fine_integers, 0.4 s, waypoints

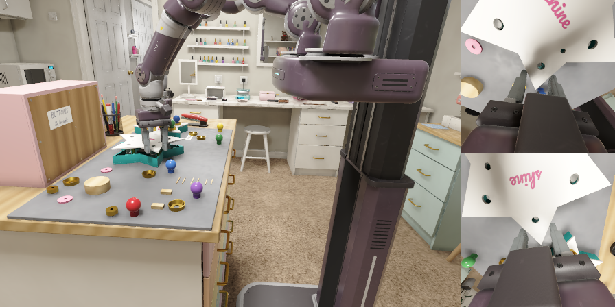R 553 -232 71, 4 5 -100, 100 -6 4, 47. L 502 -48 69, -1 1 -100, -83 -55 0, 45. Base. Camera 226 734 348, 5 -94 -35, -100 -6 2
55253,-23226,7133,-22727,-21516,-1019,4720,50152,-4773,6883,-27616,14845,232,4513,0,0,0

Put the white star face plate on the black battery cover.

55296,-22580,7074,-22637,-21400,-1156,4408,50673,-5044,6980,-27613,15055,-18,4190,7,-6,1
